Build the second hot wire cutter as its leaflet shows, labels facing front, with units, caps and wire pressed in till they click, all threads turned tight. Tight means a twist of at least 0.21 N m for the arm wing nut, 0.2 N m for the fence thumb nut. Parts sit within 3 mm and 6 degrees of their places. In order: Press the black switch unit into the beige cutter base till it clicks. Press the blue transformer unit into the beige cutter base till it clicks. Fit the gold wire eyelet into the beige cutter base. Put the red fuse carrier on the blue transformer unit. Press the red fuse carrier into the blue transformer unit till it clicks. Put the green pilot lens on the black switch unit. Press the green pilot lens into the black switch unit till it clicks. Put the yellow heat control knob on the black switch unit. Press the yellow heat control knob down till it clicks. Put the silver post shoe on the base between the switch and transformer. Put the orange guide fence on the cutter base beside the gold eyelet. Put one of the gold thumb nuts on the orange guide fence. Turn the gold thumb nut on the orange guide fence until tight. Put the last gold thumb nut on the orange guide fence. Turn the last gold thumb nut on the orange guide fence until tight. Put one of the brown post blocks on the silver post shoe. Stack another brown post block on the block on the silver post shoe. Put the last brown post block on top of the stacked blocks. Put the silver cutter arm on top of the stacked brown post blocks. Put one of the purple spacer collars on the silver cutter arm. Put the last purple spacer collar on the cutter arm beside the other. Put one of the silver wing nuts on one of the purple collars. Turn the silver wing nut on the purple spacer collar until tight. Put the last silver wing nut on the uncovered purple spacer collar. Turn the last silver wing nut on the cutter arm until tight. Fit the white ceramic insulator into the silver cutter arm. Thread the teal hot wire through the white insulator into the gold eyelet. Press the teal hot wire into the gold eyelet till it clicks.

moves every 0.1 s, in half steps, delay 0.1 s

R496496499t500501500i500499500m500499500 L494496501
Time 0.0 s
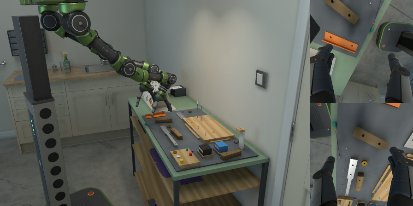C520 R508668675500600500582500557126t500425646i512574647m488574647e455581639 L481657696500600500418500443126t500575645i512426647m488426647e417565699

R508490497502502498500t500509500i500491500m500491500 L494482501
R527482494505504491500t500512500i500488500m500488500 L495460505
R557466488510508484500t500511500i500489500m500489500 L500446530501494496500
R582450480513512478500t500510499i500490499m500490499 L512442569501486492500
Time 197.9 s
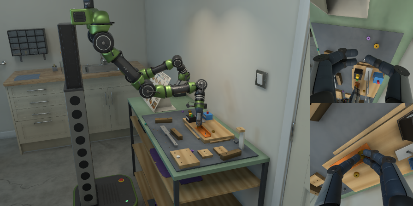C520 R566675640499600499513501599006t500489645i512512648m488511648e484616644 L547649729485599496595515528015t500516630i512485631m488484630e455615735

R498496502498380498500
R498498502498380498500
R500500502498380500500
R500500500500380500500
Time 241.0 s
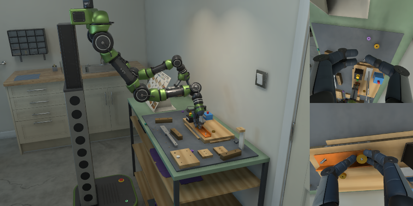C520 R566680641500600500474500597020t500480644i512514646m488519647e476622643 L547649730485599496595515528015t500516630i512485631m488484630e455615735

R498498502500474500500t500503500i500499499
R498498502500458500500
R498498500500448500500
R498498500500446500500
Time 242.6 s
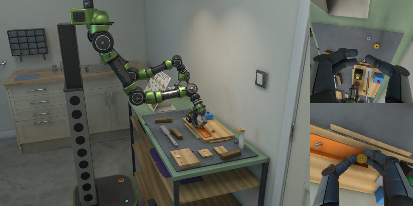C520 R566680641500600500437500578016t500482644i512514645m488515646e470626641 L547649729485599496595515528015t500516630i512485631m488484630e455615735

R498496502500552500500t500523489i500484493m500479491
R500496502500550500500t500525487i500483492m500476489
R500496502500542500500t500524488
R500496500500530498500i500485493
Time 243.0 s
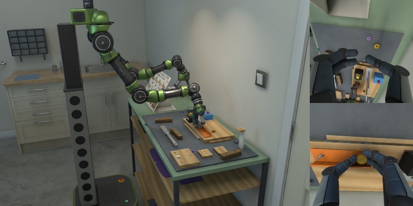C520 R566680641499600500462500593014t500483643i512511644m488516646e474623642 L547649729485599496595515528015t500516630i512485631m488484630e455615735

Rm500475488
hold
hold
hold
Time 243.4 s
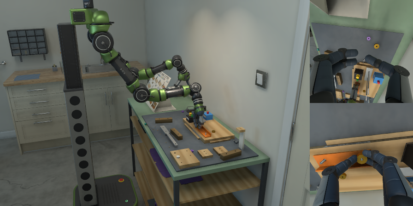C520 R566680641500600500474500597013t500483643i512511644m488516646e476622643 L547649730485599496595515528015t500516630i512485631m488484630e455615735

Rt500512495i500492497m500487495
Rt500499500i500499500m500499500
Rt500498500i500501500m500501500
Rt500498500i500502500m500501500
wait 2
R498498502500490500500
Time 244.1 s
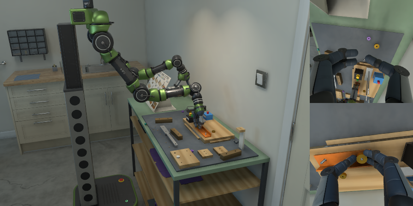C520 R566680641500600500475500597019t500480643i512514645m488519647e476622643 L547649730485599496595515528015t500516630i512485631m488484630e455615735

R498498502500472500500i500499499
R498498502500458500500m500499499
R498498500500450500500
R498498500500448500500
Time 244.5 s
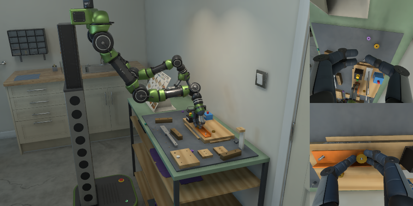C520 R566680641500600500462500593019t500480643i512514645m488519646e474623642 L547649729485599496595515528015t500516630i512485631m488484630e455615735

R498498500500446500500t500501500i500498499
R498498500500456500500t500495502i500504502m500497501
R498498500500472498500
Rm500497501
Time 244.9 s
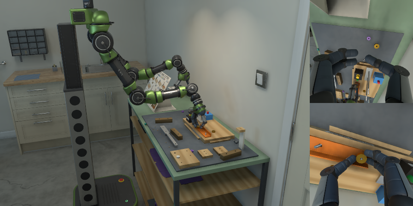C520 R566680641499600500436499577020t500479644i512515645m488518646e470626641 L547649729485599496595515528015t500516630i512485631m488484630e455615735

Rt500498501m500498500
Rt500511497i500492497m500492497
Rt500522491i500483493m500483492
Rt500530486i500476490m500477489
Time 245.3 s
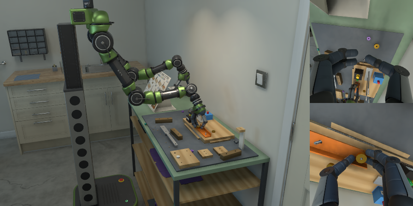C520 R566680641500600500432500573023t500477645i512517646m488516647e468626641 L547649730485599496595515528015t500516630i512485631m488484630e455615735

Rt500520491i500485494m500481492
R498496500500506500500t500518492i500486495
R498496500500514500500t500521491i500485494m500479491
R498496500500526500500t500524489i500483493m500477490
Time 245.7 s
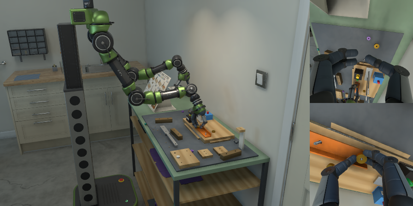C520 R566680641500600500432500574015t500481643i512512645m488514646e468626641 L547649729485599496595515528015t500516630i512485631m488484630e455615735

R498496500500540500500t500525488i500482492m500476489
R498496502500548500500t500525488i500482492m500475488
R500496502498554498500t500525488m500474487
R500496502498550498500
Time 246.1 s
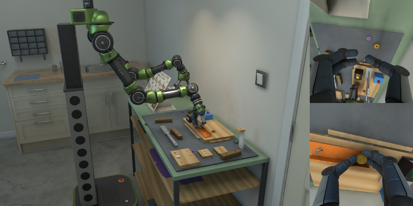C520 R566680640499600501448499586013t500483643i512510644m488515646e471625642 L547649729485599496595515528015t500516630i512485631m488484630e455615735

R502496502498542500500i500486494m500472487
R504496501500530500500
hold
hold
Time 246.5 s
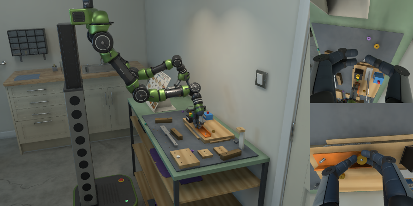C520 R566680641499600500471500596013t500483643i512508644m488517647e476622643 L547649730485599496595515528015t500516630i512485631m488484630e455615735

Rm500470485
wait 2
R500498500 L498478502
R498498500500500500500t500519492i500491496m500477490 L495454505500498498500
Rt500506498i500497499m500492498 L483426523499494494500
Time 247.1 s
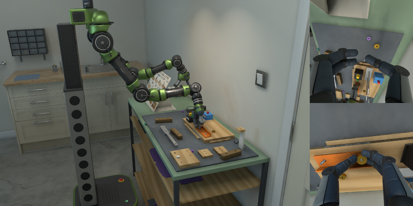C520 R566680641499600500474499596013t500483643i512508644m488517647e476622643 L547648730485599496595515528015t500516630i512485631m488484630e456615735

R498496500t500499500i500501500m500501500 L468410543497488492500
R498486500t500498500i500502500m500502500 L456400559496484488500
R498470500t500500499i500500499m500499500 L451398568496482488500
R497442505t500499500i500501500m500500499 L447400568496480486500
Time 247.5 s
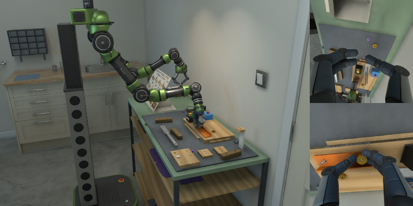C520 R565679640499600501473499596017t500481643i512510645m488519647e476622643 L543634735490599494594511533015t500516630i512485631m488484630e455616737

R492424511500494500500t500494501i500507500m500506500 L447400570496480488500
R471434540500476500500i500513501 L447400568496480488500
R452458574500456500500t500495502i500513502m500507500 L449402566496482488500
R435480598500442500500t500497501i500510501 L458416557496484488500
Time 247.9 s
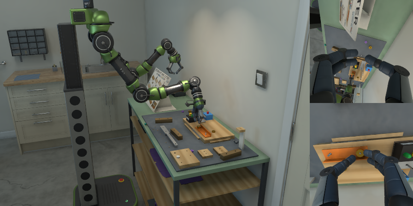C520 R564669643499600500469499595025t500477644i512515645m488523647e474623643 L535617747499600491590505544015t500516630i512485631m488484630e454617742

R432490607500436500500t500498501 L466436545499488492500
R435492608500434500500 L480462527499492496500
R441494609500434500500
R452494614500434500500
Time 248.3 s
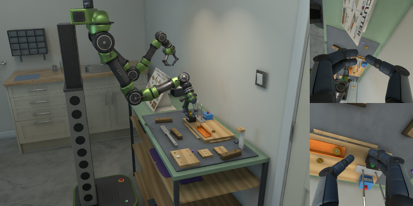C520 R553666660499600500437500578035t500474645i512525646m488526647e463628647 L529605755506599490586500551015t500516630i512485631m488484630e455616746

R466494618502434500500
R485494621502436500500
R501494623502436500500
R518494623502440500500
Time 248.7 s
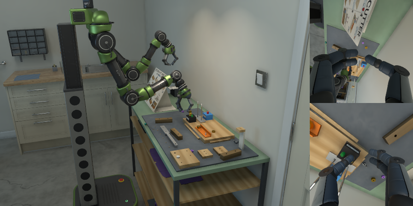C520 R547665681500600499412500547035t500474645i512525646m488526647e457630650 L529604756506599490586500551015t500516630i512485631m488484630e455615747

R531494619502442500500
R541492617502446500500
R545492615502446500500
R545492615502448500500
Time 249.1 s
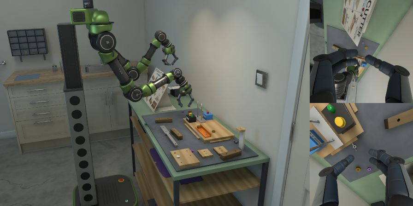C520 R552665702499600499401499513035t500474645i512525646m488526647e463625658 L529604756506599490586500551015t500516630i512485631m488484630e455615747

R544498611502448498500
R538520598502456498500
R531546576502464498500
R519562546502478500500
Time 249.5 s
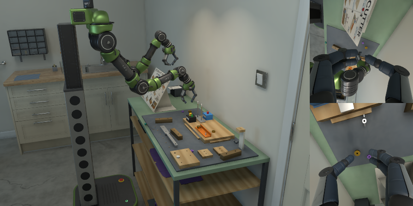C520 R560665721500600499402499482035t500474645i512525646m488526647e473617668 L529604756506599490586500551015t500516630i512485631m488484630e455615747

R507562519
R500542502
hold
R499504496
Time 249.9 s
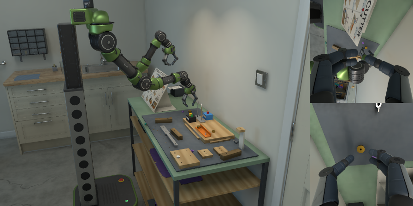C520 R562675728499600499404499473035t500474645i512525646m488526647e476613671 L529604756506599490586500551015t500516630i512485631m488484630e455615747

hold
hold
hold
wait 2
R497498496
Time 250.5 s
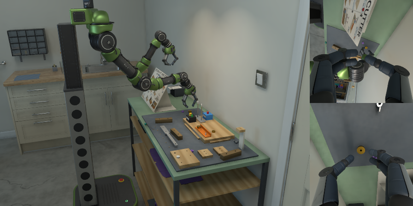C520 R562676727500600500404500473035t500474645i512525646m488526647e476614671 L529604756506599490586500551015t500516630i512485631m488484630e455615747

L497498496
hold
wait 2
R500518498
R500536498
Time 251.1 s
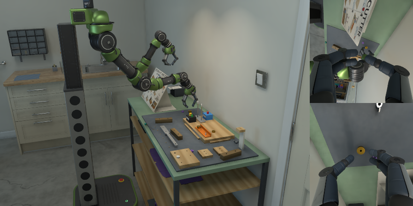C520 R562676727500600500404500473035t500474645i512525646m488526647e476614671 L529604755506599490586500551015t500516630i512485631m488484630e455615746

R500546498
R500542498
R500536498
R497532496
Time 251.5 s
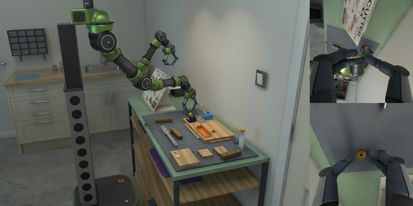C520 R563684727500600499404499473035t500474645i512525646m488526647e477613672 L529604755506599490586500551015t500516630i512485631m488484630e455615746

R498520498
hold
R498500498
hold
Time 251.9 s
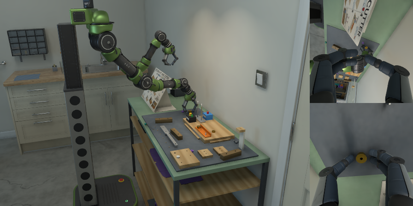C520 R563687727500600500404500473035t500474645i512525646m488526647e478612672 L529604755506599490586500551015t500516630i512485631m488484630e455615746

Rt500504501i500496501m500495500
Rt500504500
Rt500505500i500496500m500495500
Rt500506500i500494500m500494500
Ri500494500m500495500
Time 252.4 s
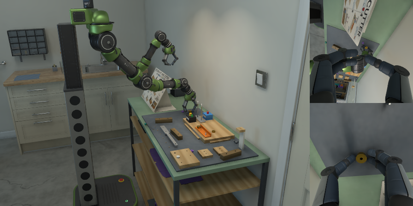C520 R563687727500600500404500473027t500478646i512522647m488522647e478612672 L529604755506599490586500551015t500516630i512485631m488484630e455615746

Rt500505500m500495500
Rt500506500i500494500m500494500
Rt500501500i500494500m500494500
Ri500494500m500499500
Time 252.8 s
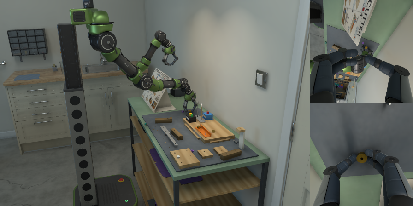C520 R563687727500600500404500473018t500481646i512516647m488517647e478612672 L529604755506599490586500551015t500516630i512485631m488484630e455615746

Rt500505498i500498499m500497499
Rt500509497i500497498m500495498
Rt500511496i500496497m500494497
R498498498502500500500t500508497i500496498m500495498
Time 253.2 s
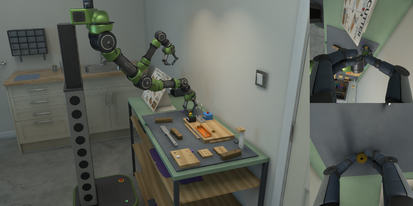C520 R563687727500600500404500473016t500482646i512515647m488516647e478612672 L529604755506599490586500551015t500516630i512485631m488484630e455615746

R498498498i500495498m500494498
Rt500507498
Ri500494498
Rm500493498
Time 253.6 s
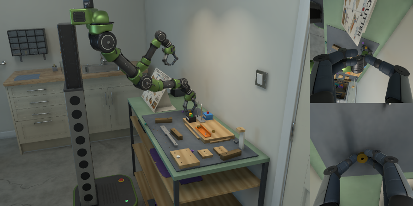C520 R563687727500600500404500473016t500483645i512515647m488517647e477612672 L529604755506599490586500551015t500516630i512485631m488484630e455615746

hold
R498492498
R498482498t500508497
R498458498
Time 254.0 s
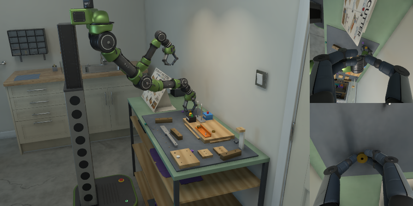C520 R563687727500600500404500473016t500483645i512515647m488516647e477612672 L529604755506599490586500551015t500516630i512485631m488484630e455615746

R498426500i500493498m500492497
R500394500t500508497
R500374498
R497366494t500509497
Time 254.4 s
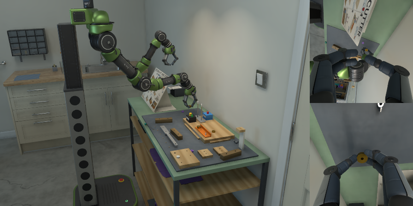C520 R563674727500600501404500473015t500483645i512515647m488516647e476614671 L529604755506599490586500551015t500516630i512485631m488484630e455615746

R498364488498502500500
R501374467498510500500
R505392437500522500500
R507426404500532502500
